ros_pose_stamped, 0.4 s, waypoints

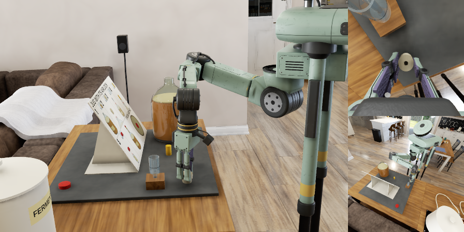R 463 266 60, 6 0 -100, 1 -100 0, 32. Base. Camera -61 1311 633, 45 -84 -31, -89 -46 -4
pose: {position: {x: 0.4626, y: 0.2664, z: 0.0604}, orientation: {x: -1.000, y: -0.005, z: -0.028, w: 0.001}}
gripper: {position: 0.0319}
base: {forward: 0.0000, left: 0.0000, turn_left: 0.000}

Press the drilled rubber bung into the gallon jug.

pose: {position: {x: 0.5337, y: 0.1789, z: 0.1590}, orientation: {x: -0.999, y: -0.042, z: -0.027, w: 0.002}}
gripper: {position: 0.0009}
base: {forward: -0.0001, left: -0.0001, turn_left: 0.000}
